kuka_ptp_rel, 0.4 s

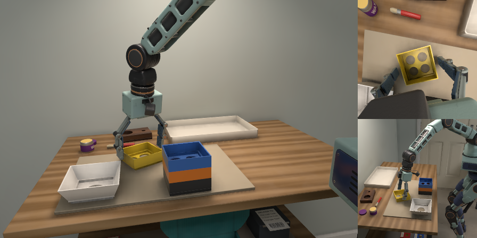R joints -44 60 11 69 -18 42 24, 479 508 45, 16 11 -98, 59 -81 1, 122. Torso joints 380. Camera -262 383 345, 96 1 -27, 0 -100 -3

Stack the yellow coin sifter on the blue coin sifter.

PTP_REL {A1 -0.15, A2 0.82, A3 -0.21, A4 -0.12, A5 -0.09, A6 -0.72, A7 0.16}
